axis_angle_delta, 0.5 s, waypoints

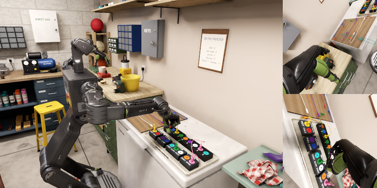R 376 -523 147, 14 -24 -96, 82 57 -2, 12, tips 17 28 107, 17 66 108, 6 43 74, -10 40 66, -22 39 59. L 298 399 368, -1 0 -100, -87 49 1, 96, tips 15 12 123, 21 -106 124, 4 -106 125, -13 -107 122, -28 -104 102. Base. Camera -200 -1198 686, 46 82 -34, 87 -49 0

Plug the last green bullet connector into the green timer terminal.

right position: 5.4 8.5 0.9; rotation: 0.28 0.08 -0.96 33.9; gripper: 1.3; thumb: 0.0 -0.1 0.1; index: 0.0 0.0 0.0; middle: 0.0 0.0 0.0; ring: 0.0 0.0 0.0; little: 0.0 0.0 -0.1
left position: 0.1 0.0 0.0; rotation: 0.09 0.98 -0.16 0.1
